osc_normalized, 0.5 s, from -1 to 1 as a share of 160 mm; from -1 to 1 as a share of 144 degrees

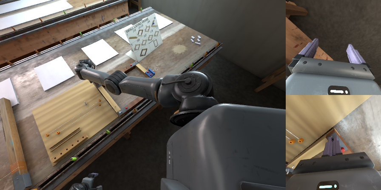R 602 -537 844, 0 0 -100, 35 -94 0, 5. L 464 128 694, 0 0 -100, 0 100 0, 94. Base. Head -83 60. Camera 168 -66 1564, 6 -49 -87, -99 -12 0

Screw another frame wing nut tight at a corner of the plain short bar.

[0.001, 0.005, 0.000, 0.000, 0.000, 0.000, 0.57, 0.000, 0.000, 0.000, 0.000, 0.000, 0.000, -1.00, 0.000, 0.000, 0.000, 0.000, 0.000]
